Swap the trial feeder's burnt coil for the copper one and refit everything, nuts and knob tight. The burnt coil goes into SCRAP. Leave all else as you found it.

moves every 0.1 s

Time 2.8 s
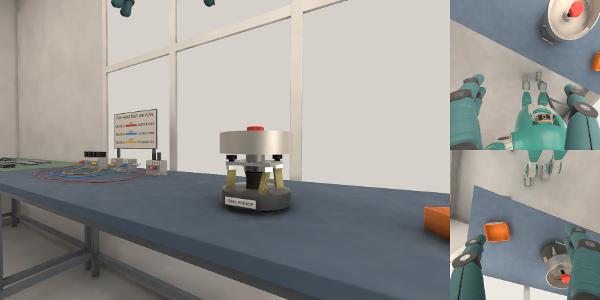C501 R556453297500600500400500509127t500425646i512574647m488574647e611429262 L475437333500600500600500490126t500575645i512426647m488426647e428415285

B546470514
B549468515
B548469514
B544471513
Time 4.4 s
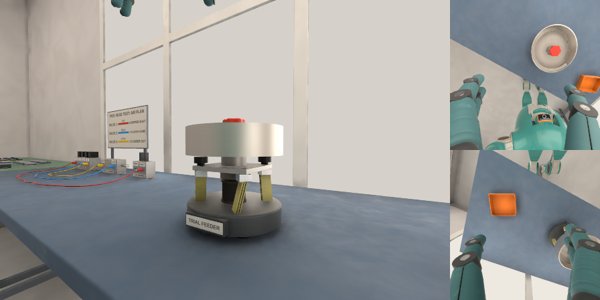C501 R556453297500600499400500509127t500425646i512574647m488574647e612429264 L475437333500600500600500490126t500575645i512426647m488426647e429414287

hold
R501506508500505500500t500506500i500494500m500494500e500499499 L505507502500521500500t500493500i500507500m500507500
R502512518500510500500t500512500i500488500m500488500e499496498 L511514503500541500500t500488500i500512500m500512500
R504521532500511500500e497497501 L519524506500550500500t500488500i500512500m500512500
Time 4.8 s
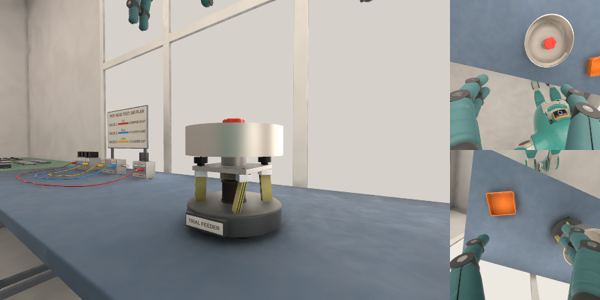C501 R556455300500600499401500516121t500431646i512568647m488568647e612429264 L477440334500600500592500462120t500569646i512432647m488432647e429416289

R506530544500511500500t500510499i500490499m500490499e494503510 L526531508500550500500t500490500i500511500m500511500
R508536552500512500500t500507500i500489500m500489500e491511519 L530539509500550500500t500493500i500511500m500511500
R508537554500512500500t500506500i500489500m500489500e489514522 L533541510500551499500t500495500i500511500m500511500
R507534549501511500500t500505500i500488500m500488500 L533541510500550499500t500495500i500511500m500511500
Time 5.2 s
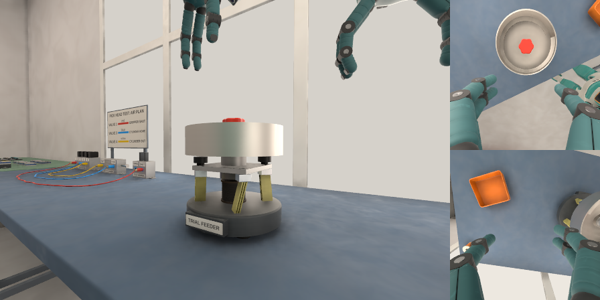C501 R559471323500600498406501535094t500442646i512553647m488553647e608432270 L491457338500600500533500406094t500558646i512447647m488447647e434424295

R506529543501511500500t500506500i500489500m500489500 L532539509500550499500t500494500i500511500m500511500
R504522531501512500500t500507500i500489500m500489500 L528535508501551500500t500493500i500511500m500511500
R502514520501511500500t500508500i500488500m500488500 L524530507501550500500t500492500i500511500m500511500
R501506509501506500500t500509500i500488500m500488500 L518522505500550499500t500491500i500512500m500512500
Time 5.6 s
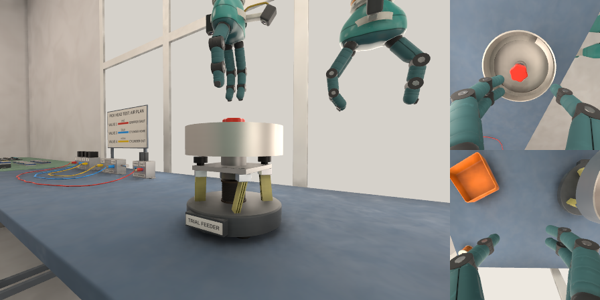C501 R560479335500600499413500549073t500450646i512540647m488540647e604437277 L502472342500600500461500408073t500550646i512460647m488460647e442434301

R500502503t500509500i500495500m500495500 L512516503500547499500t500491500i500511500m500511500
Rt500509500i500495500m500495500 L506508502500530500500t500491500i500505500m500505500
Rt500509500i500496500m500496500 L502502501500511500500t500491500i500504500m500504500
Rt500510500 Lt500489500
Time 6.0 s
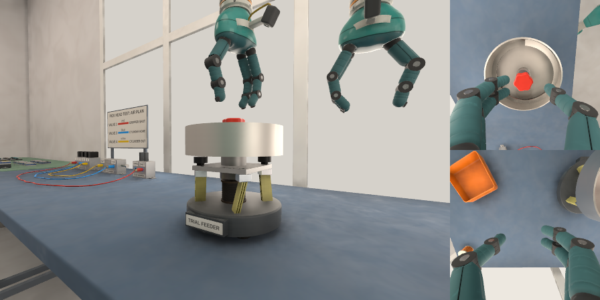C501 R560480336500600499413500549059t500459646i512534647m488534647e604437277 L505475343500600500431500428057t500541646i512467647m488467647e445438303

Rt500509499i500491499m500491499 Lt500497499i500506499m500506499
Rt500503500i500499500m500499500 Lt500484496i500515496m500515496
Rt500508499i500495499m500495499 L500501500t500495499i500503499m500503499
Rt500501500i500503500m500503500 L498503503t500498501i500497501m500497501
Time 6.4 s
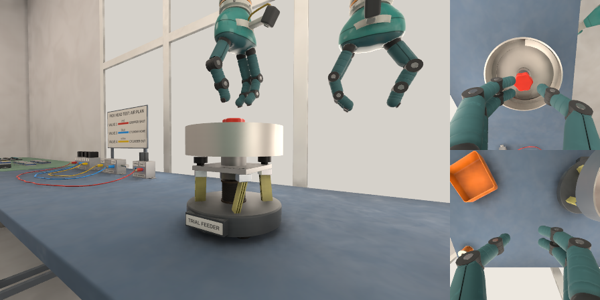C501 R560480336500600500413500549044t500468645i512529646m488529646e604437277 L505475343500600500431500428035t500528644i512476645m488476645e445438303

L496508506500501500500t500504502i500492502m500492502e498501501
L497516506500502500500
Rt500498500 L499523503501502500500
L500521501
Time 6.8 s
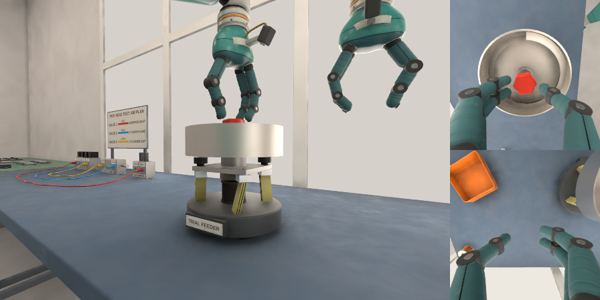C501 R560480336500600500413500549048t500467645i512532646m488532646e604437277 L504483345500600500429500429045t500532646i512470647m488470647e443440304

L500514500500501500500
L500507499
L500503500500501500500
L500500500
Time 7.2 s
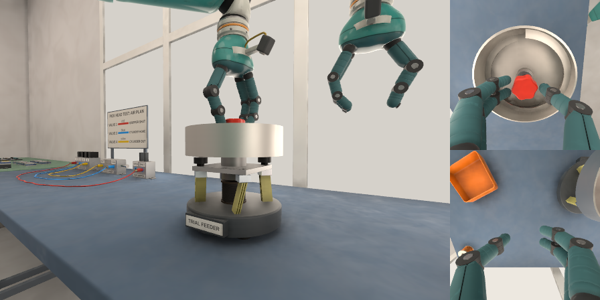C501 R560480336500600500413500549048t500467645i512532646m488532646e604437277 L503485345500600500428500430046t500532646i512469647m488469647e442442305

Lt500495500i500504500m500504500
L500500500t500491500i500508500m500508500
Lt500489497i500508498m500508498
L500501500t500497500i500503500m500503500
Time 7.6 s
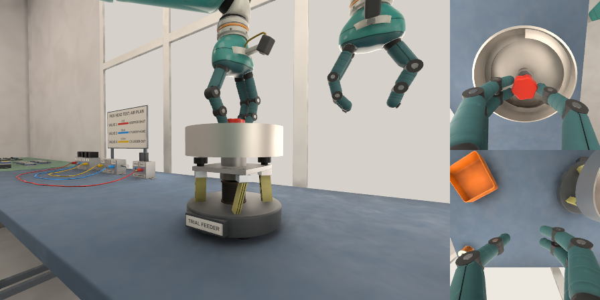C501 R560480336500600500413500549048t500467645i512532646m488532646e604437277 L503485345500600500428500430034t500526645i512475646m488475646e442442305

Lt500498499m500501500
Lt500483494i500513497m500512497
Lt500468486i500524492m500524492
Lt500461479i500531487m500530487
Lm500529488
Lm500529488
hold
Lt500463480
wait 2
L501499500499475500500
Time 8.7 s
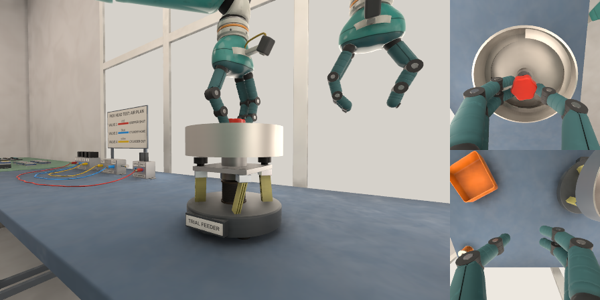C501 R560480336500600500413500549048t500467645i512532646m488532646e604437277 L504486345500600501428501430030t500524645i512476646m488477646e442442305

L501499500499451500500
L501499500500441500500e502491497
L501499500500441500500
L501499500499440500500
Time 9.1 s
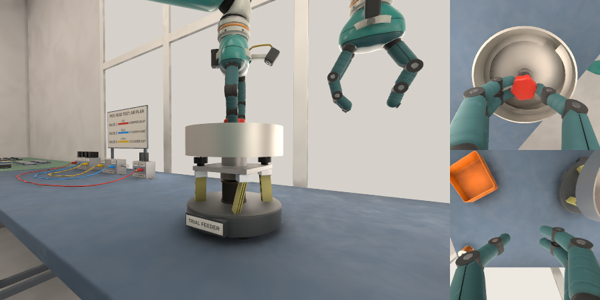C501 R560480336500600499413500549048t500467645i512532646m488532646e604437277 L504485344500600501498501400030t500524645i512476646m488477646e442440304

L501499501499439500500
L501499501500440500500
L501499501500440500500e503491496
L500499501499440500500t500464481i500529488
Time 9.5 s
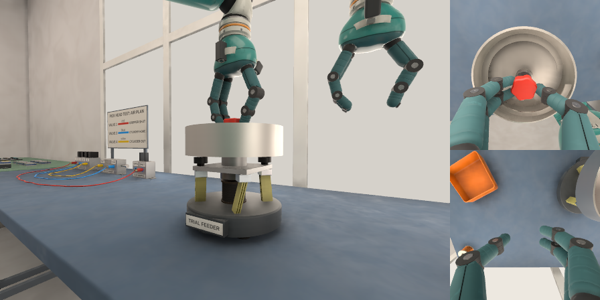C501 R560480336500600500413500549048t500467645i512532646m488532646e604437277 L504485345500600501576501436030t500524645i512476646m488477646e443437303

L500499501499440500500t500465482m500528488
L500499501500440500500
L500499501500440500500t500466483i500528489m500528489e503490495
L500499501500440499500
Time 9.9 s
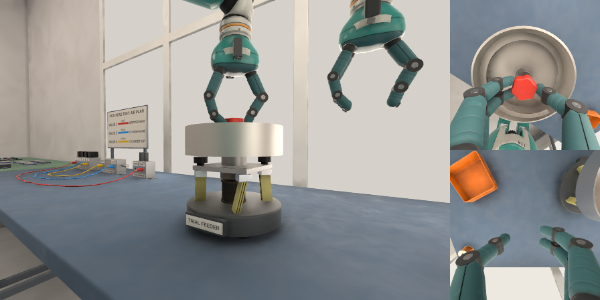C501 R560479336500600500413500549048t500467645i512532646m488532646e604437277 L504485345499600500598501518030t500524645i512476646m488477646e445434301

L500499501500440499500
L499499501500440500500
L499499500500440500500e502490494
L499499500500440500500
